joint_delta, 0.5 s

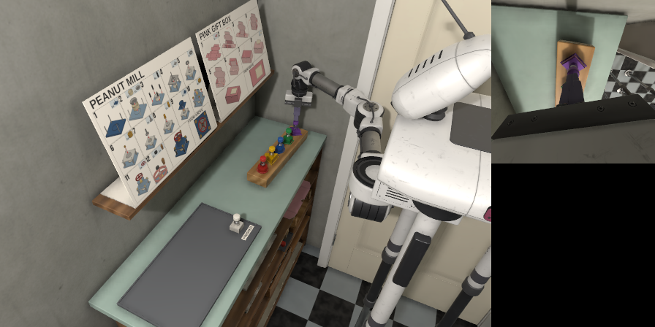R joints 81 99 -92 56 -82 93 -131, 641 -531 128, 0 0 -100, -96 -28 0, 0. Torso joints 613. Base. Camera 233 817 1015, 34 -69 -64, -90 -44 1

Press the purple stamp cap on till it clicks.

R572560546619540539557540 B500500500
